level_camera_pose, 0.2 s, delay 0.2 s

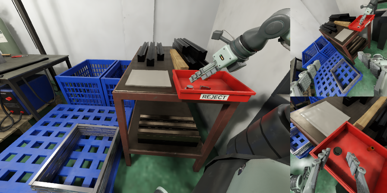R 230 196 436, -27 78 56, 90 0 43, 56. L -312 -51 128, 35 52 77, 79 27 -55, 116. Camera 280, 0 56 83, 100 0 0
R557549359473578556590500543056 L422487282535552577579527445116

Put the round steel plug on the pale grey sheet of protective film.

R557550359473578557590500543056
